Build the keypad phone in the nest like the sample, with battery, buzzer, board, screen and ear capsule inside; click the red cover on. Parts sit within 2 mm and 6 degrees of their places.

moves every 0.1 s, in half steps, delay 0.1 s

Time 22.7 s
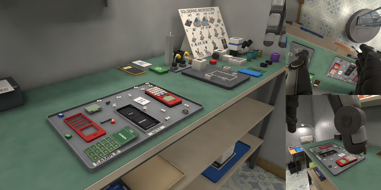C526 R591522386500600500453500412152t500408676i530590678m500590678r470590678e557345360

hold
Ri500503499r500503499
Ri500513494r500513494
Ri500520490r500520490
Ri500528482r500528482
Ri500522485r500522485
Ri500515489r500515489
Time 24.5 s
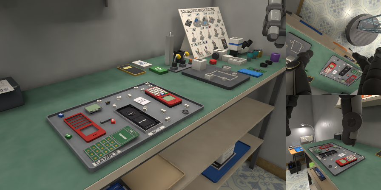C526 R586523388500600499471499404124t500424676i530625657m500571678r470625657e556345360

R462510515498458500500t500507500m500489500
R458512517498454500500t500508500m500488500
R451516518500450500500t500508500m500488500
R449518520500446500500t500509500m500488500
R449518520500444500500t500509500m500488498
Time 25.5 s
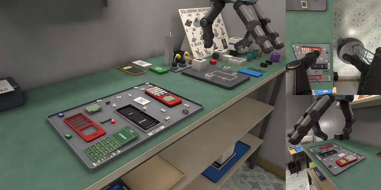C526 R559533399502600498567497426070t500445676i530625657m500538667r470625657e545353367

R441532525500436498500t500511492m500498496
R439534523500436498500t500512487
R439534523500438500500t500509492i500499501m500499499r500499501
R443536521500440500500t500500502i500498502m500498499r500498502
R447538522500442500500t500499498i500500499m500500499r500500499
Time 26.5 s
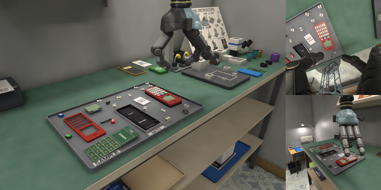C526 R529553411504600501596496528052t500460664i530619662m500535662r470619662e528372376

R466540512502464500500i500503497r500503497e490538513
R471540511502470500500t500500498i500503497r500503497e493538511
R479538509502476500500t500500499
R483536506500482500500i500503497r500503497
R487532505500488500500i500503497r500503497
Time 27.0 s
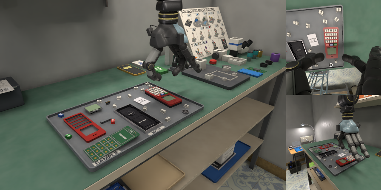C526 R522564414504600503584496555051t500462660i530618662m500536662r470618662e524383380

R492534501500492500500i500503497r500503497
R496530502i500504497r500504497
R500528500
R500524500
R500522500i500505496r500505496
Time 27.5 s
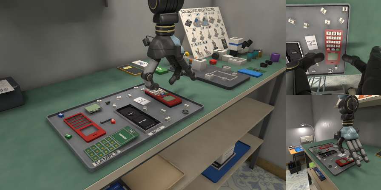C526 R520572415504600502581496559051t500462660i530619662m500536662r470619662e523391382

R500518500i500505496r500505496
R500514500i500504496r500504496
R500510498
R500506498i500503497r500503497
Ri500503497r500503497
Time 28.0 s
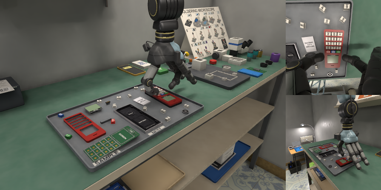C526 R520577415503600503581496559051t500462660i530621660m500536662r470621660e522396382

R500500500
hold
hold
Ri500503497r500503497
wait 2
R502510498i500503497r500503497
R502518496
R502516496i500503497r500503497
R500508500500498500500i500503497r500503497
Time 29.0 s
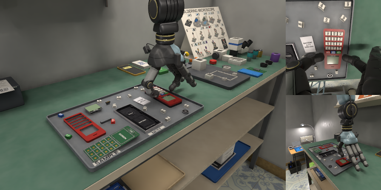C526 R521579414503600503581496559051t500462660i530619662m500536662r470619662e522398383

R502502502i500503497r500503497
R506500503i500503497r500503497
R507500505
R509500507i500505496r500505496
R509500509
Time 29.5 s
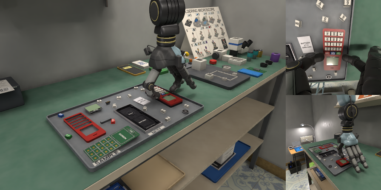C526 R522580415503600503580496559051t500462660i530616665m500536662r470616665e523399383

R509500507
R505498505i500505496r500505496
R502496502i500505496r500505496
R500490500
R500488498
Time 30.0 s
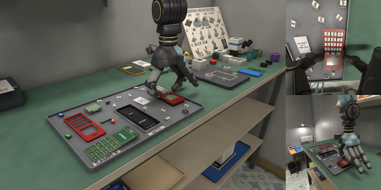C526 R523580417503600503580496560051t500462660i530622659m500536662r470622660e525399383

R500490500i500502498
hold
hold
hold
R500494498
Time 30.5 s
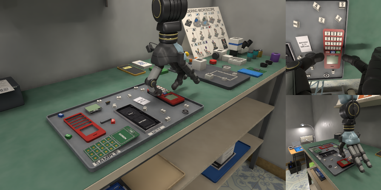C526 R523578417503600503580496559051t500462660i530623659m500536662r470625657e525397383

R498490498500502500500t500502498i500502498m500498498
R496490500500508500500t500501500m500499500
R488492497498520500500t500501500i500500499m500499500r500497502
R475494491498544502500t500503499i500502498m500498499r500500499
R462494485500566502500t500501500i500502498m500499499r500499501
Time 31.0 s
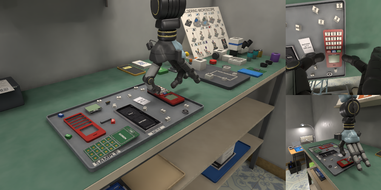C526 R521576416503600502587496550049t500463659i530621661m500535662r470623658e524396383

R454496482500580502500i500503498r500498502
R452498484500588502500t500500499i500502499m500499499e453498492
R452500484500588502500t500502499i500504496r500501499e453502492
R452502482500586502500t500499500i500502498m500498499r500501499
R452508482502584502500t500499501i500500499r500499501
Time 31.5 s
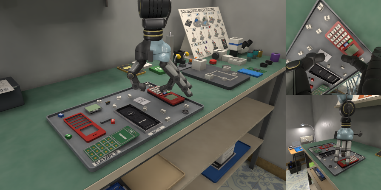C526 R509575412502600499596498474045t500464658i530622660m500533660r470622659e511394381

R458512485502576502500i500501499r500497503
R471516488500552502500t500500499i500501499m500499500r500496503
R487518494500528502500t500500499i500504496
R494516497502510500500i500505496r500499500
R498510500502502500500m500502501r500504497
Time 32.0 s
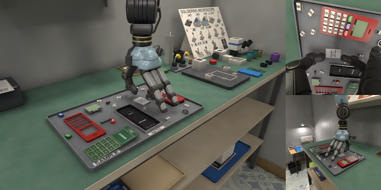C526 R501579409500600500571500429044t500464658i530618663m500531660r470618662e501398379

R500506500500500500500i500503497r500506495
R500504500i500505496
R500502500i500505496m500502500
Ri500505496
Ri500503497
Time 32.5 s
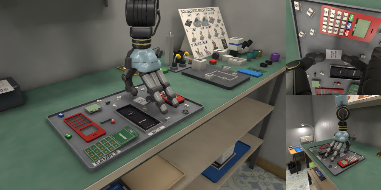C526 R501581409500600500571500429047t500464658i530623659m500534660r470624657e501399379

Ri500501499
Ri500501499
Ri500503497
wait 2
R498506500
R498512500
R498514498
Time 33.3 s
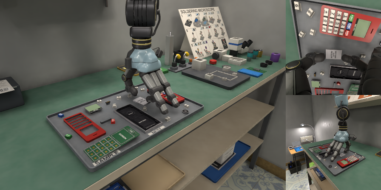C526 R501581409500600500571500429047t500464658i530622659m500534660r470624657e501400379

R500508500
hold
R500500500
Rt500501500i500503498m500499500
Rt500504500m500495500
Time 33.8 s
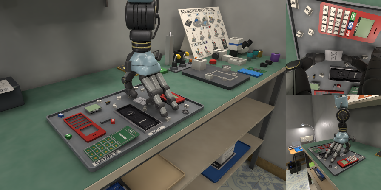C526 R500583409500600500571500429047t500464658i530622659m500534660r470624657e501402379

hold
hold
Rm500498499r500500501
Ri500497503r500497503
Ri500496504r500495504
R500496500t500502499i500495504r500495504
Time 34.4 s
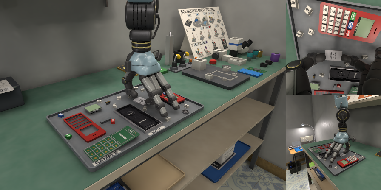C526 R500583409500600500571500429043t500466658i530624657m500532661r470624657e501402379

R500488498i500497502r500496503
R501476492
R500466480i500499501
R501466456498504498500
R502472434498506498500
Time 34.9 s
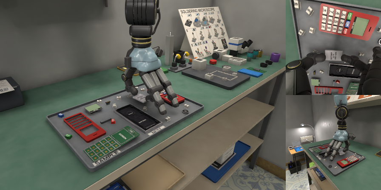C526 R501578407500600500571500429043t500466658i530620661m500532660r470619662e501397378

R502486418498506498500
R502496414496506498500
R502508416496506498500
R501514426
R500522448498504500500
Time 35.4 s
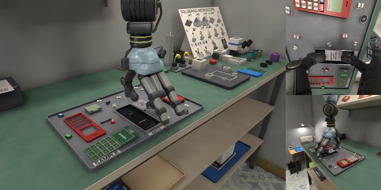C526 R501575386502600498567497425043t500466658i530618662m500532660r470619662e500391377

R502524470
R499520488
R498512498498500500500
R500508500
hold
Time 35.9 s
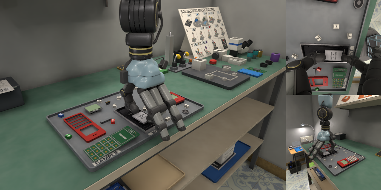C526 R501580378502600497565496424043t500466658i530618662m500532660r470619662e501395378

hold
R500500500
hold
hold
hold
R500502498504500502500
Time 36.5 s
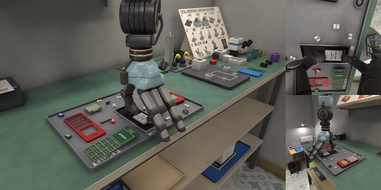C526 R501581378502600497565496424043t500466658i530618662m500532660r470619662e501396378

R500504498505500505500
R500506498
R500504500502500500500m500498499
Rt500501500m500499500
Rt500499500m500501500
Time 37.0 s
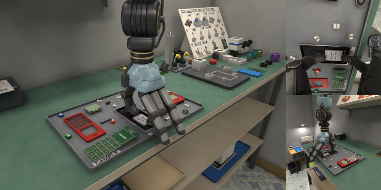C526 R501582378501600500565499424043t500466658i530618662m500532660r470619662e505397380

hold
Rt500498500m500502500
Rt500497500i500502498r500502499
Rt500498500i500504497m500501500r500504497
Ri500505496r500504496
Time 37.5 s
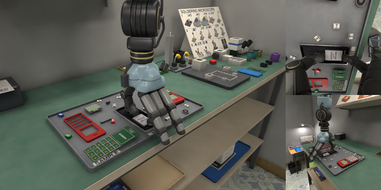C526 R501582378501600500565499424047t500464658i530619662m500534661r470620661e505397380

Rr500503497
hold
hold
R500496500i500501499
R500494500t500501500m500499500r500501499
Rt500504500m500496500
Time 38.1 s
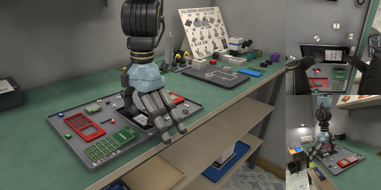C526 R501582378501600500565499424047t500464658i530624658m500534661r470624657e505397379

R500498500t500508500m500492500
R500498500t500500499m500499499
Rt500502499i500500499m500498499r500497503
R500498500t500503500i500502498m500497500r500501500
R498498502500500502500t500505500m500495500
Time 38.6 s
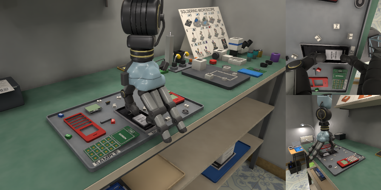C526 R501581378501600500565499424040t500467658i530622659m500530660r470624657e505396379

Rt500505500r500501499
Rt500500499i500503497m500499499r500499501
Rt500500499i500501499m500499500r500497503
Rt500501500i500503497m500499500r500501500
Rt500499500i500503497m500499500r500499500
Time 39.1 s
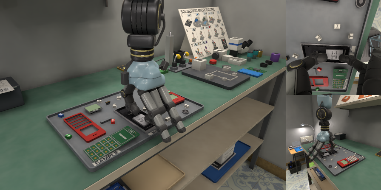C526 R501581378500600500565500424031t500471657i530621660m500526660r470624657e506396380

Rt500501500i500502498m500498500r500499501
Ri500504496m500500501r500501499
Ri500503497m500499500r500502498
Rt500502500i500505495m500501500r500503497
R502502500i500503497r500503497
R502506498i500503497r500505496
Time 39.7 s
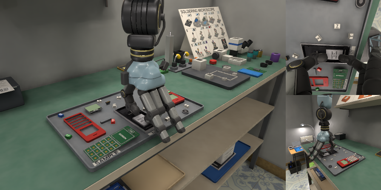C526 R501581378500600500565500424029t500472657i530619662m500524660r470621660e506396380

R500508498
R498506500i500506494
R500506502m500499500r500501499
R500508500
R500510500
